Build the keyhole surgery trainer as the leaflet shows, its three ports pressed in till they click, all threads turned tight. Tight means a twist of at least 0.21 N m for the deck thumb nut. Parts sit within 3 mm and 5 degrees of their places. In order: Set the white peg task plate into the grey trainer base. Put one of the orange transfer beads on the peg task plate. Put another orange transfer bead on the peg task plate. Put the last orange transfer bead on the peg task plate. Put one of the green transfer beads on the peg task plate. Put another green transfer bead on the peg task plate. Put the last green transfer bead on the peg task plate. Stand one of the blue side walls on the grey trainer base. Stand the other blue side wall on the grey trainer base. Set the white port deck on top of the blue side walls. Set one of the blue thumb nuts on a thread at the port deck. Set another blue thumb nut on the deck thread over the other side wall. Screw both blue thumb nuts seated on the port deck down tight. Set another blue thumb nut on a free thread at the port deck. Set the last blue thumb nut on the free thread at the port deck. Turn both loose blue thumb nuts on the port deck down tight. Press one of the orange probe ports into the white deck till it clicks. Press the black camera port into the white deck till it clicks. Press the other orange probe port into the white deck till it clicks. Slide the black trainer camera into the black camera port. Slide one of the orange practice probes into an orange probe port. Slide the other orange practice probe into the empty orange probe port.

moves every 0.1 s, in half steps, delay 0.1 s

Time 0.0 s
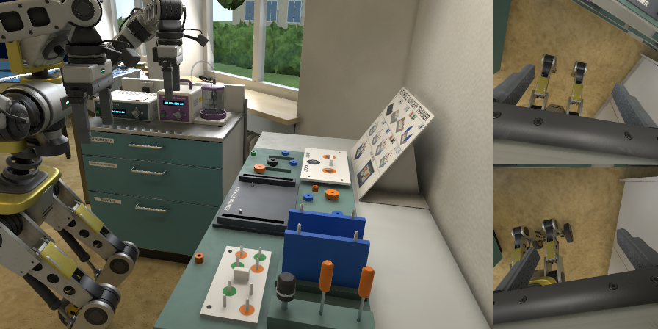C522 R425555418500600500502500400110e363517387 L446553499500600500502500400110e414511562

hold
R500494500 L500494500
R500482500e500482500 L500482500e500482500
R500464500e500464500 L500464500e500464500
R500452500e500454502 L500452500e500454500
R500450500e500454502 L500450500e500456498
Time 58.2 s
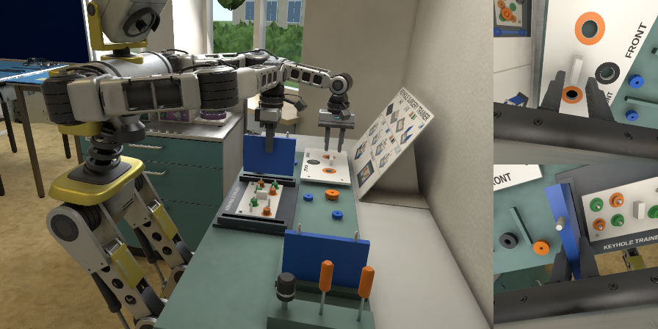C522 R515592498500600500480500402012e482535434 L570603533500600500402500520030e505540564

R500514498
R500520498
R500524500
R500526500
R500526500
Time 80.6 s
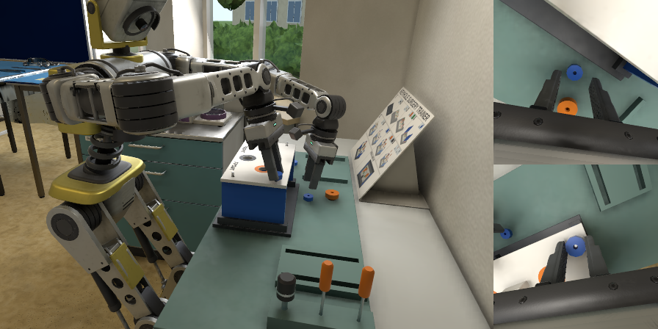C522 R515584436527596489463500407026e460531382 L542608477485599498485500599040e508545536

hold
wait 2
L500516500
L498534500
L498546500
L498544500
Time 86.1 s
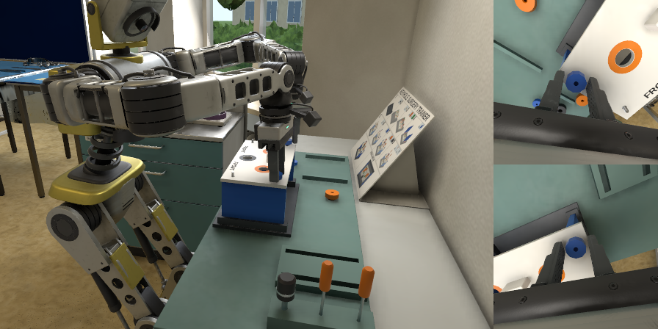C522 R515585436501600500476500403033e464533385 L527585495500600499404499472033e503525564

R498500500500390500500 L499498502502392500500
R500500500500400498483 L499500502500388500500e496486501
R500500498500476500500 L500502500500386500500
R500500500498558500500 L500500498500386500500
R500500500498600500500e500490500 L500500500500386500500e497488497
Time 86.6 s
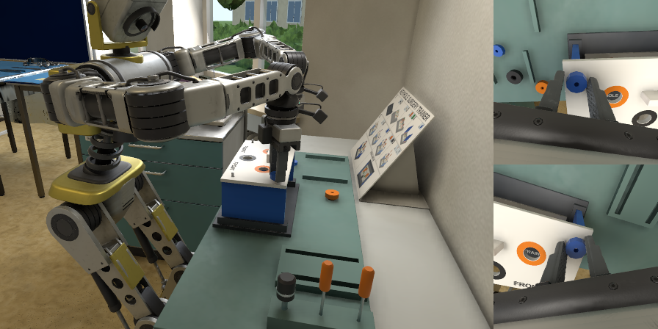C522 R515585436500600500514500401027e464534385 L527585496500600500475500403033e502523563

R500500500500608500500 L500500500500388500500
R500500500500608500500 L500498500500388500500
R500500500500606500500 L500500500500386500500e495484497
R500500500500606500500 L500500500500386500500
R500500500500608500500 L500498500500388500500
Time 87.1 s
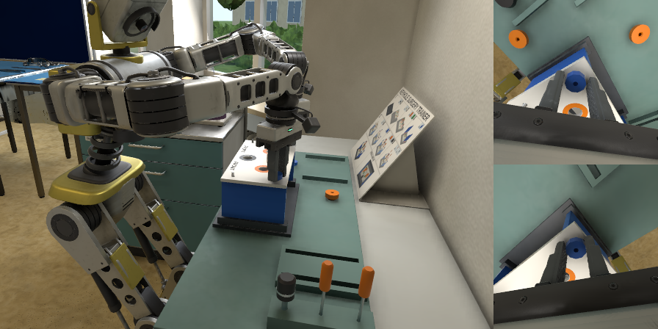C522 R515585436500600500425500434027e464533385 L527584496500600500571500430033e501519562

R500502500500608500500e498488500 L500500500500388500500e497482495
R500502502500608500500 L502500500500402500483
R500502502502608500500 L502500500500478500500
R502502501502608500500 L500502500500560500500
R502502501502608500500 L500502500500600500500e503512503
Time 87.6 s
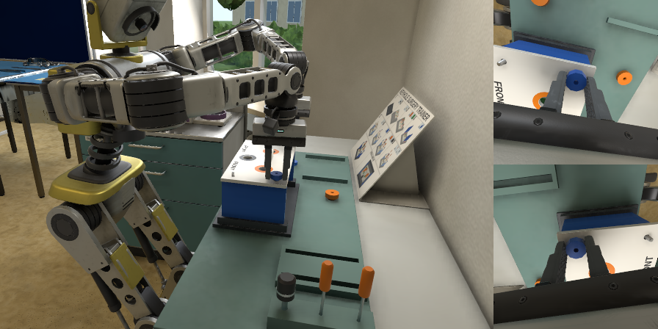C522 R514585436500600500404500527027e463531385 L527584496500600500593500463026e501517562

R504502501500608500500 L500502500500608500500
R504502501500608500500 L502502500500608500500
R504502501501608498500e498488500 L502502500500610500500e503514503
R504502499501608498500 L502502500500610500500
R504502499501608498500 L502502500500608500500
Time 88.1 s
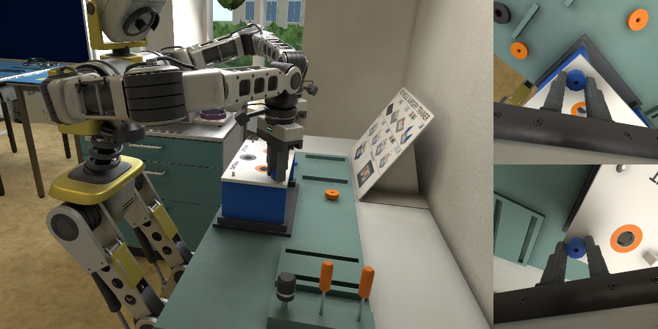C522 R514585436499600500470500595027e463528386 L526584496500600500518500402026e502521563

R506502499500608500500 L502502500500608502500e501510506
R506502499500608500500 L502502500500608500500
R504502499500608498500 L502502500500608500500
R504502499500608498500 L502502500500610500500e502512501
R503502497500608498500 L502502500500610500500
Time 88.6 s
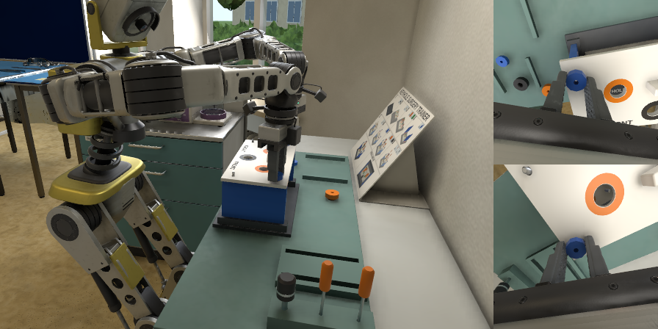C522 R514585436499600500564500577027e463527386 L526584496500600500427500432026e503524564

R505502497500608500500e499486502 L502502500500608500500
R503502497500608500500 L502502500500608502500
R503502497500608500500 L502502500500608502500e502508500
R503502497498608500500 L501502498500608500500
R503502497498600500500 L500502498500610500500
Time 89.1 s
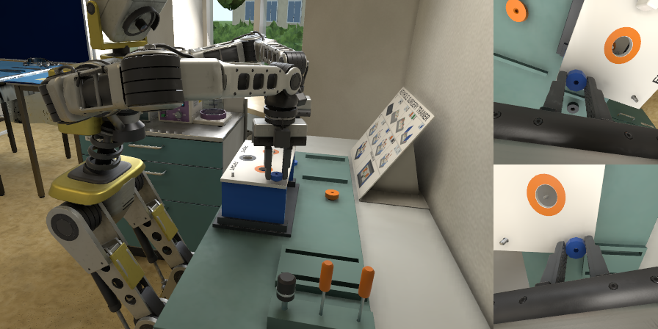C522 R515585436500600501599500488027e463524387 L527584496500600500403500525026e503527564

R503502497500564500500 L500502500500610500500e500506502
R501502498500524500500 L500502500498608500500
L500502500500608500500
L500502500500610500500e500506502
L498502500500610500500
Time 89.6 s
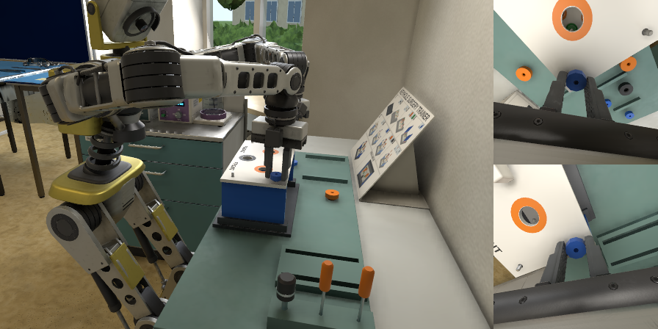C522 R515585436500600501592500461027e462523387 L527584496500600500469500595026e504529564

L498502500500608500500
L498502500500608500500e500506502
L498502500500610500500
L498502500500610500500
L498502500500602500500e500506502
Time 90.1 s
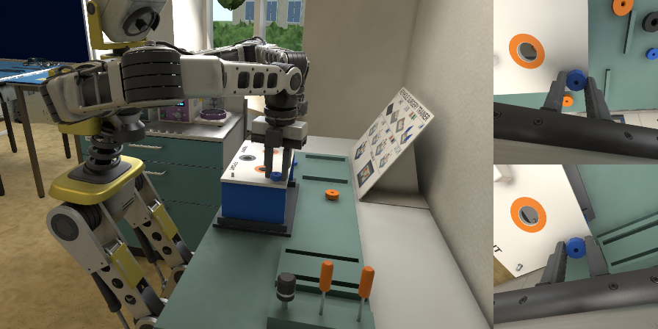C522 R515585436500600501592500461027e462523387 L527585496500600500564500577026e504531564

L498502500500564500500
L498502500500524500500
hold
hold
R501502498500454500510 L499502502500452500510
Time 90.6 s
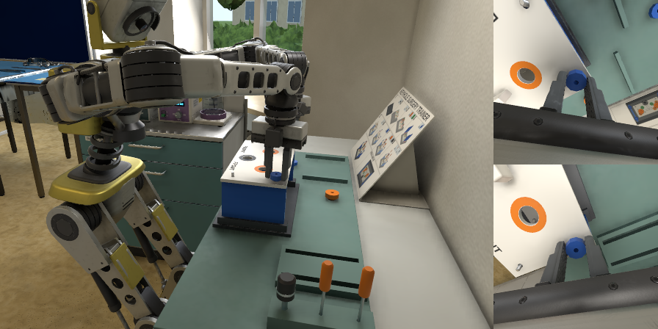C522 R515585436500600500592500461027e462523387 L527585496500600500583500555026e504532564

R501502498500406498506 L499502502500406500507e499496502
R502500500500386498500 L500502500500388498500
R500500500500386500500 L500500500500386498500e498488500
R500500500498388500500 L502500500500386500500
R500500500500388500500 L502500500500388500500
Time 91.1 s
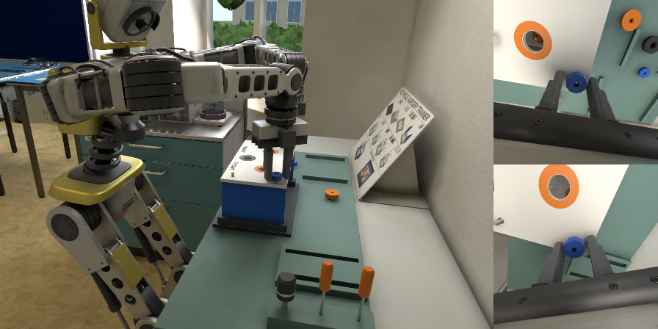C522 R515585436500600500590500544033e463525386 L527585496500600500512500599033e504530564

R500500500500386500500e500504498 L500500500500388500500e498490499
R500500498500386498500 L498500500500386500500
R500500500500388498500 L498498500500386500500
R500500500500388500500 L500500500500388500500e498490500
R500500500500386500500 L502500500500388500500
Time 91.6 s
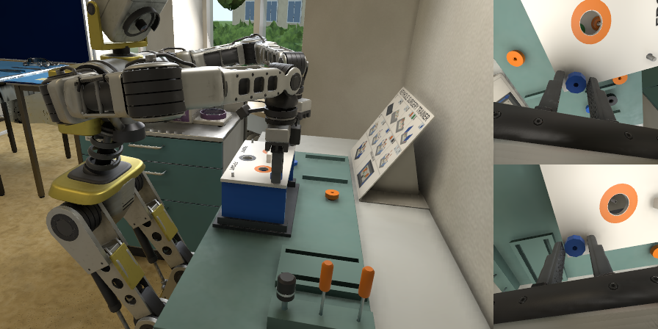C522 R515585436500600500497500600033e463528386 L527585496500600500415500552033e503528564

R500500500500386500500 L500500500500386500500
R500502500500388500500 L500500500500386500500e498488499
R500500502500388500500 L500500500500388500500
R500500500500386500500 L500500498500388500500
R500500500500386500500e500502500 L500500500500386500500e498488499
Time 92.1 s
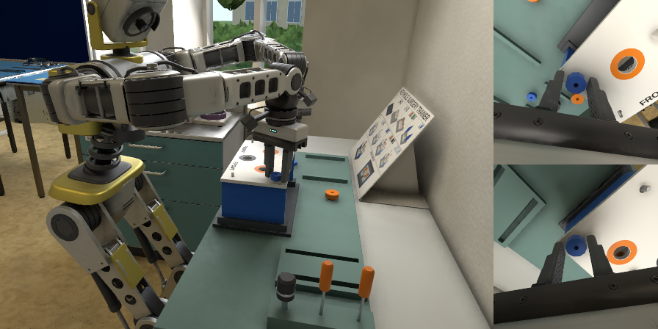C522 R515585436500600500412500547033e463531385 L527585496500600500412500452033e503525564

R500500500500388500500 L500500500500386500500
R500500500500388500500 L500500500500386500500
R500500500500386500500 L500502500500388500500e498488499
R500500500500386500500 L500500500500388500500
R500500500500386500500 L500500500500386500500
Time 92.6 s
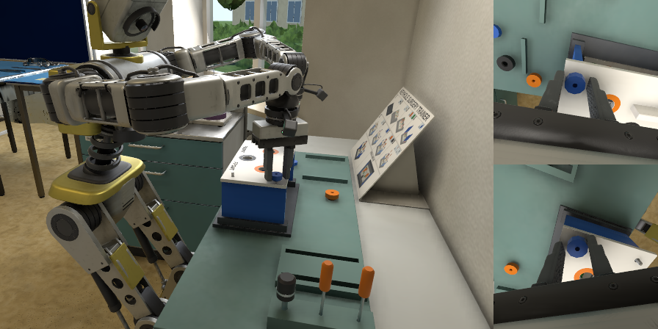C522 R515585436500600500410500456033e464532385 L527585496500600500487500401033e502523563

R500500500500388500500 L500502500500386500500e496486499
R500500500500388500500 L500500500500388500500
R500500500500402500483 L500498500500402500483
R500500500500480500500 L500500500500480500500
R500502500500564500500e498490499 L500502500500564500500e500504502
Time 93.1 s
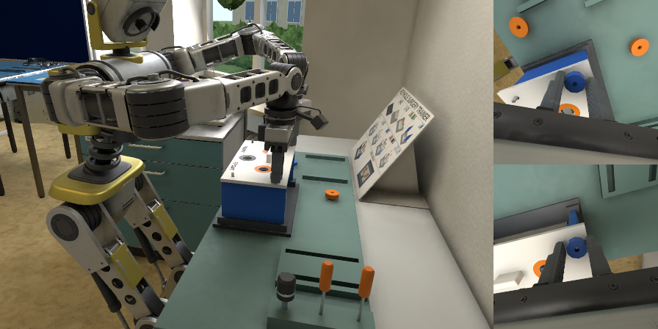C522 R515585436500600500476500403026e464534385 L527585496500600500568500427027e502520562

R500502500500604500500 L500502500500604500500
R500502500500612500500 L500502500500612500500
R500502500500614500500 L500502500500614500500e503512503
R500502502500614500500 L500502500500614500500
R500502502502614500500 L500502500500614500500
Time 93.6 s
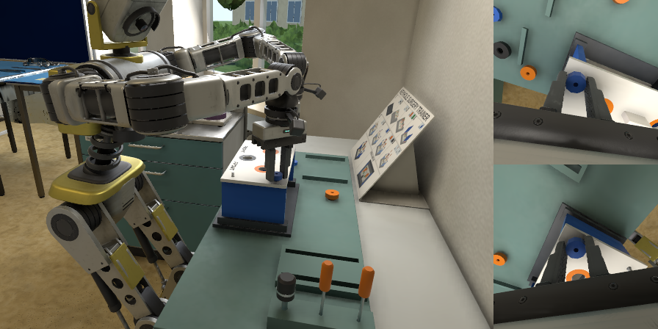C522 R515585436499600500405499469026e464532385 L527585496500600500474500403027e502523563

R502502501502612500500 L500502500498614500500e501510504
R502502500500612500500 L500502500498614500500
R502502500500614500500e498488500 L500502500500612500500
R502502500500614500500 L500502498500612500500
R504502499500614500500 L500502498500614500500
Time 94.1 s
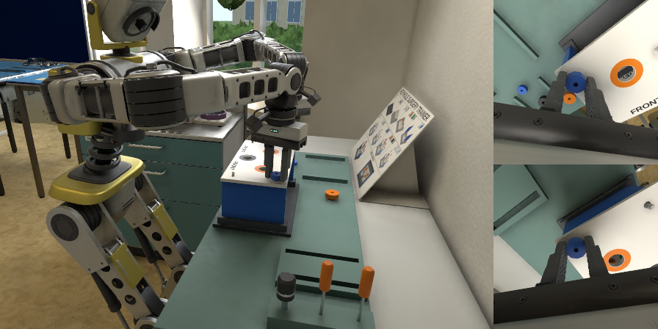C522 R514585436500600500419500559026e463530385 L527585496500600500407500464027e503525564

R504502499500614500500 L500502500500614500500e500506502
R504502499500614500500 L500502500500614502500
R504502499500614498500 L500502500500614502500
R504502499500614498500 L500502500500614500500e500506502
R504502499500614500500 L500502500500612500500
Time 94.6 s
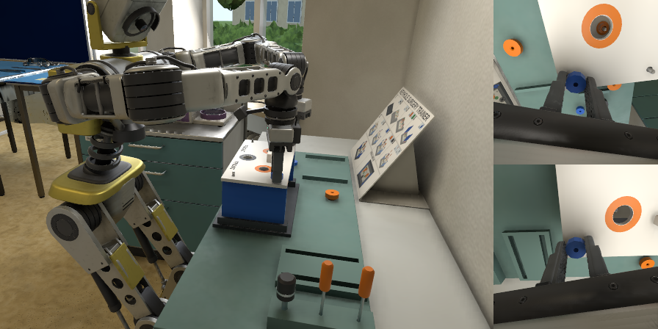C522 R514585436500600500510500599026e463528386 L527585496500600500422500563027e503528564

R504502499500614500500e499486502 L500502500500612502500
R504502499500612500500 L500502500500614502500
R504502499500612500500 L500502500500614500500
R503502497500614500500 L500502500500614500500e500508502
R501502498500614498500 L500502500500612500500
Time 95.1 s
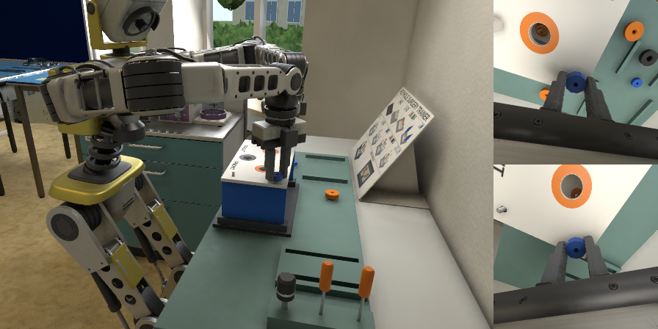C522 R515585436499600500591501541026e463526386 L527585496500600500516500599027e504531564

R502502500500614498500 L500502500500612500500
R504502499500606500500 L502502500500606500500e501504498
R504502499500568500500 L502502500500568500500
hold
R501502498500504500500 L502502500500504500500
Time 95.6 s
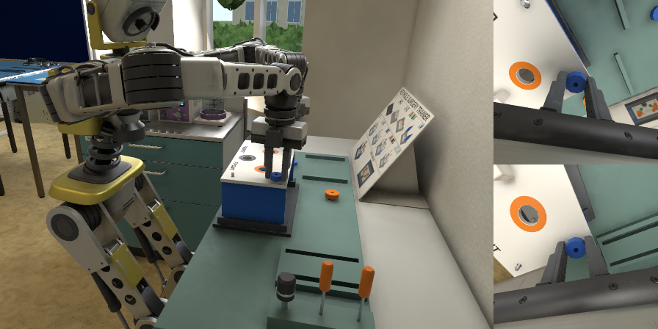C522 R515585436500600500592500461026e463523387 L527585496500600500583500556027e504532564

hold
hold
R502502500500454500510 L502502500500452500510
R502502500500406500507e500504498 L502502500500406500507
R502502500500388498500 L500500500500388500500
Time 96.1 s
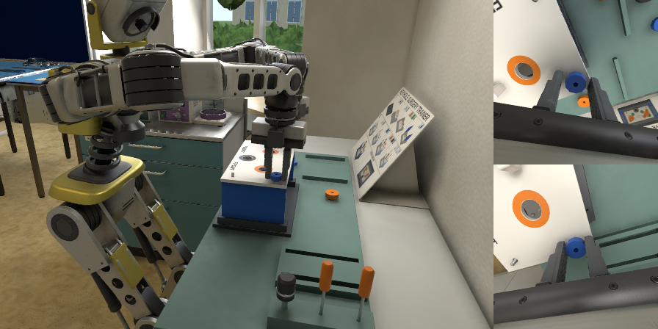C522 R515586436500600500600500493033e463524387 L527586496500600500560500580035e504532564

R500500500500386498500 L498498500500388500500e498488500
R500500500500386500500 L500498500500388500500
R500500500500386500500 L502500500500388500500
R500500500500388500500 L500500500500386500500e498490500
R500500500500388500500 L498500500500386500500
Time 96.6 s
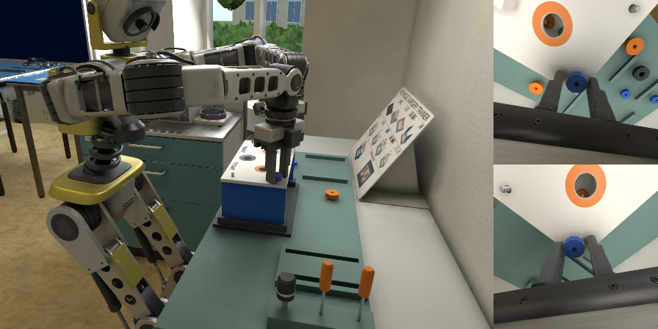C522 R515586436500600500556500583033e463527386 L527585496500600500461500592034e504530564

R500498500500386498500 L500498500500388500500
R500500500500386498500 L500500500500388500500e499488496
R500500500500388500500 L500500500500386500500
R500500500500388500500 L500500500500386500500
R500502500500386500500e500502500 L500500500500386502500e499490496
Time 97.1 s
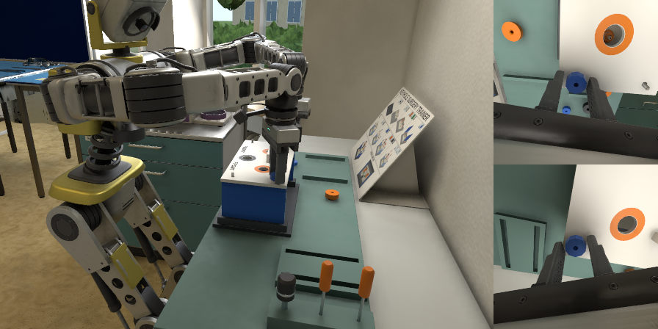C522 R515585436500600500466500594033e463529386 L527585496500600500403500523034e503527564

R500502500500386500500 L500500500500388500500
R500500500500386500500 L500498500500388500500
R500500500500388500500 L500500500500386500500e498488499
R500500500500388500500 L500500500500386500500
R500500500500386500500 L500500500500388500500
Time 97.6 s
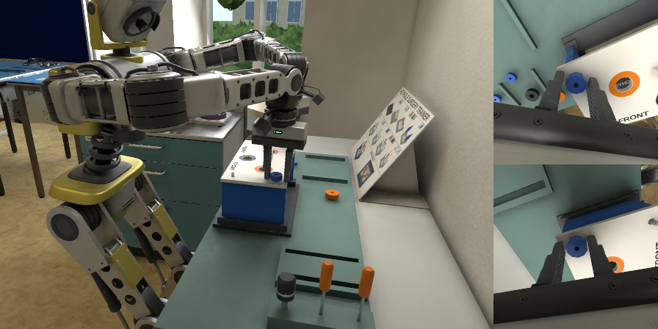C522 R515585436500600500400500507033e463531385 L527585496500600500440500420034e503524563

R500500500500386500500 L500500500500388500500e497486497
R500500500500388500500 L500500500500386500500
R500500500500388500500 L500498500500386500500
R500500500500386500500e500500498 L500500500500386500500e496486499
R500500500500386500500 L500500500500388500500
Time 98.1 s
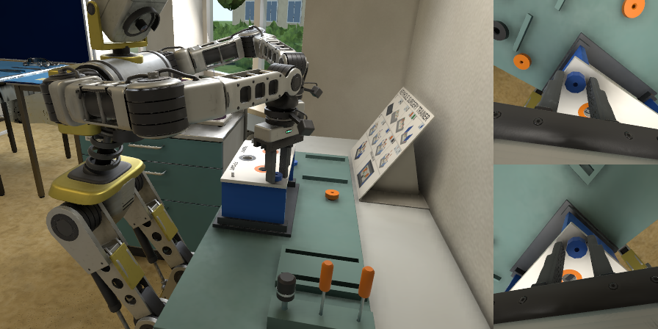C522 R515586436500600500444500417033e464533385 L527585496500600500539500408034e502521563

R500500500500402500483 L500500500500402500482
R500500500500480500500 L500500500500480500500
R500500500500564500500 L502500500500564500500e500504502
R500500500500606500500 L502500500500606500500
R500500500500612500500 L500500500500612500500
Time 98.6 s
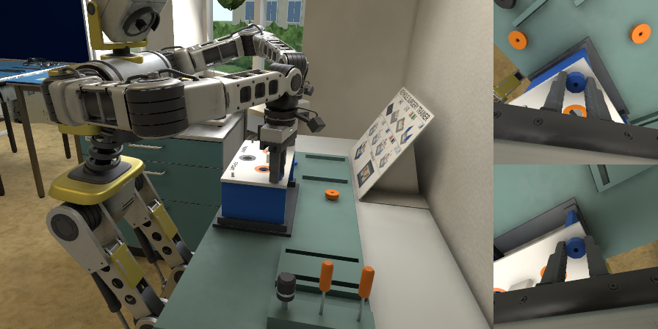C522 R515585436500600500441500419026e464533385 L527585496500600501536501407026e502521563

R500500500500612500500 L500500500498612500500e503512503
R502500500500614500500 L500500500498614500500
R502500500500614500500e498488500 L500500500500614500500
R502500501500614498500 L500500500500614500500
R502500501500614498500 L500500500500614500500e502506500
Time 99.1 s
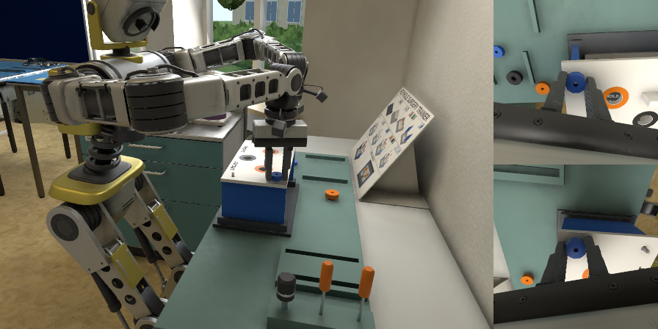C522 R515585436499600500401499510026e463531386 L527585496500600500437500422026e503525564

R502500500501614498500 L500500500500612500500
R504500499501614498500 L500500498500612500500
R504500499500612500500 L500500500500614502500e502508500
R504500501500612500500 L500500500500614502500
R504502499500614498500 L500500500500614500500
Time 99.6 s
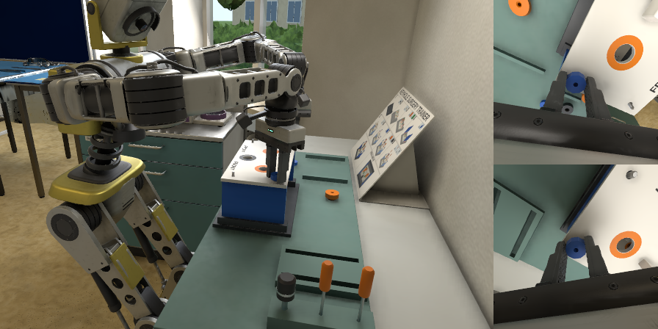C522 R515585436499600500449499586026e463530386 L527585496500600500400500505026e503527564

R504502499500614498500e498488500 L500500500500614500500e501508498
R504502499500614498500 L500500500500612500500
R504502499500614500500 L500500500500612500500
R504502499500614500500 L500500500502614500500e500506502
R504502499500614498500 L500500500502614500500
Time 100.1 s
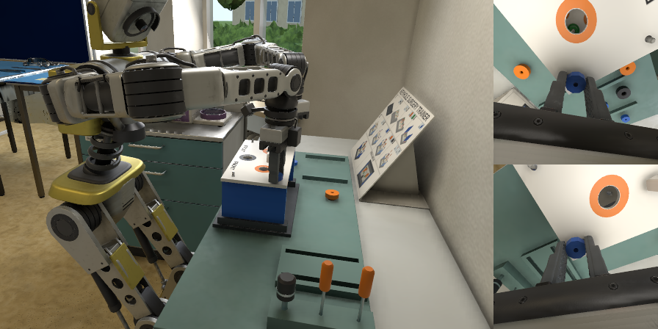C522 R515586436499600500550500587026e463528386 L527585496500600500454500589026e503529564

R503502497500614498500 L500500500500614500500
R503502497500614500500e499486502 L502500500500614500500e500506500
R503502497500614500500 L502500500500612500500
R504502499498612500500 L502500500500612500500
R502502500500604500500 L502500500500606500500e500506502
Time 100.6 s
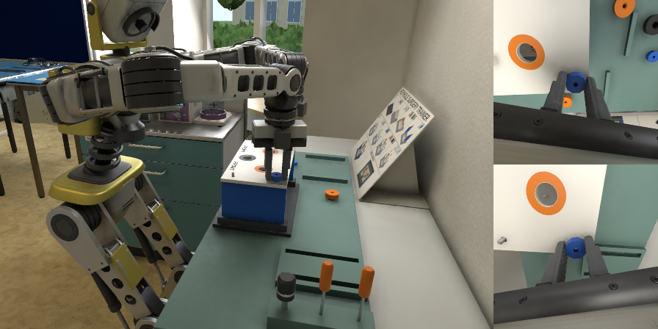C522 R515586436500600500599500490026e463524387 L527585496500600500563500578026e504532564

R501502498500568500500 L500500500500568500500
R501502498500526500500 L500500500
hold
hold
R501500498500454500510 L500500500500454500510
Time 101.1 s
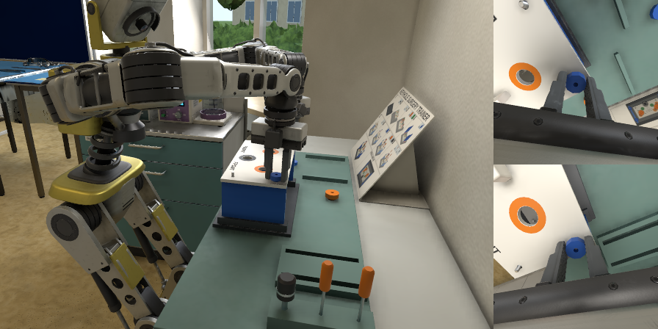C522 R515586436500600500592500461026e462523387 L527585496500600500583500556026e504532564

R501500498500406500507 L500500500500408500507e498490500
R501500498500386500500 L500500500500388500500
R500500500500386500500 L500500500500386500500
R500500500500388500500 L500500500500386500500e500492498
R500500500500386500500 L500500500502388500500
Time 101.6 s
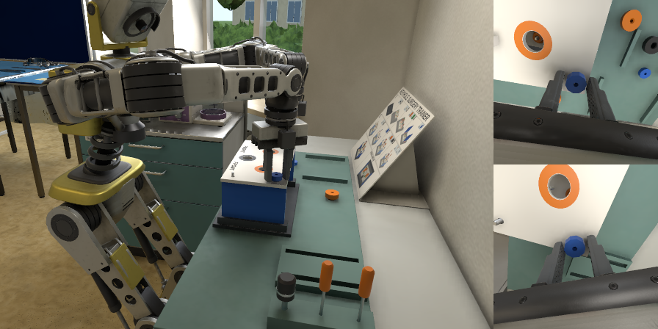C522 R515586436500600500590500544033e463526386 L527585496500600500512500599033e504531564

R500500500500386498500 L500500500502388500500
R500500500500388498500e500504498 L500500500500386500500e498490500
R500502500500388500500 L500500500500386500500
R500500502500386500500 L500500500500386500500
R500500500500386500500 L502500500500388500500e498490500
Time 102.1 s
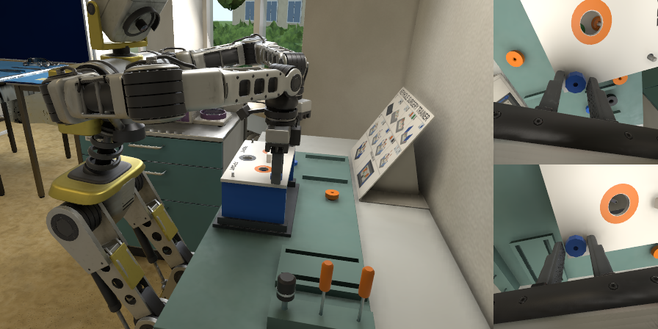C522 R515586436500600500507500600033e463528386 L527585496500600500420500560033e503528564

R500500500500386500500 L500500500500388500500
R500500500500388500500 L500500500500386500500
R500500500500388500500 L500500500500386500500e498488499
R500500500500386500500 L500498500500388500500
R500500500500386500500e500502500 L500498500500388500500
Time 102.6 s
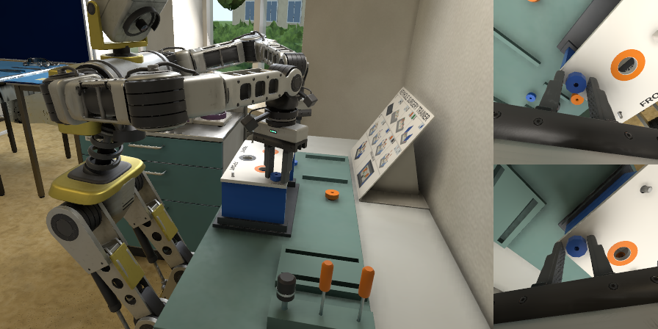C522 R515586436500600500417500556033e463531386 L527585496500600500408500461033e503526564

R500500500500388500500 L500500500500386500500
R500498500500388500500 L500500500500386500500e497484497
R500500500502386500500 L500500500500388500500
R500500500502386500500 L500500500500388500500
R500500500500386500500 L500500500500386500500e497488497
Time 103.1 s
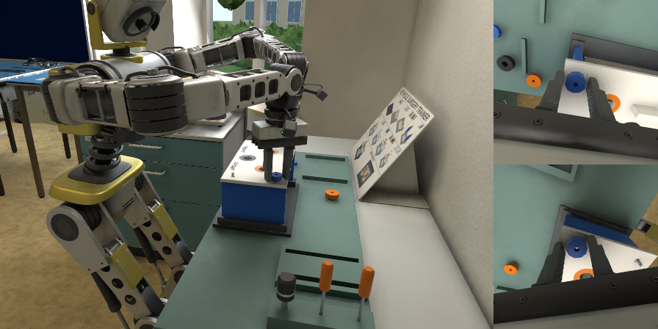C522 R515586436500600500415500447033e464533385 L527585496500600500498500400033e502523563

R500500500500388498500 L500500500500386500500
R500500500500388500500 L500498500500386500500
R500500500500402500483e500498500 L500500500500402500483e497486497
R500500500500480500500 L500500500500480500500
R500500500500564500500 L500500500500564500500
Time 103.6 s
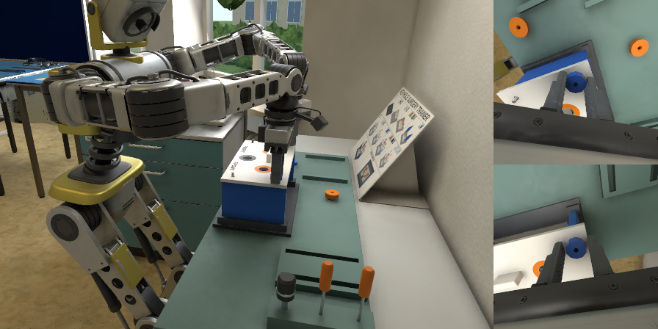C522 R515586436500600500481500402025e464534385 L527585496500600500572500431026e502520562

R500500500500604500500 L500500500500606500500
R500500500500612500500 L500500500498614500500e502510501
R500500500500614500500 L500500500500614500500
R500500500500614500500 L500500500500612500500
R502500500500614500500 L500500500500612500500
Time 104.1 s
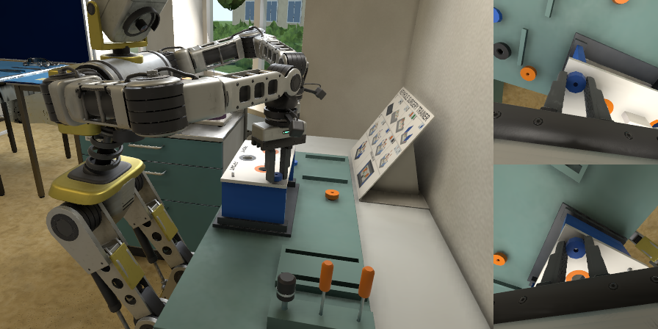C522 R515586436500600500409500459025e463533385 L527585496500600500484500401026e502522563

R502500501500614500500e500488502 L500500500500614500500e502508500
R502500501502614500500 L500500500500614500500
R502500501502612500500 L500500500500614500500
R502500500502612500500 L500500500500614502500e502508500
R502500501502614500500 L500500500500612500500
